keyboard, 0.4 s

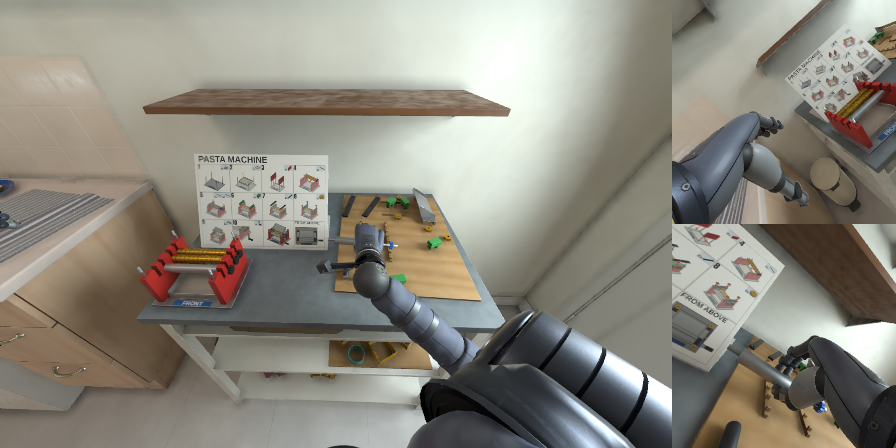R 71 465 493, 3 78 63, 9 -63 77, 18, tips 16 30 124, 24 63 126, 7 63 125, -9 41 57, -21 40 52. L -622 283 275, 11 93 36, -27 37 -89, 96, tips 15 12 123, 21 -106 124, 4 -106 125, -13 -107 122, -28 -104 102. Base. Head -33 39. Camera 538, 0 63 78, 100 0 0

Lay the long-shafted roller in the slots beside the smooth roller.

R> a98 r27 s51 k1 j3 x15 ring 0 1 -1 little 0 1 -1
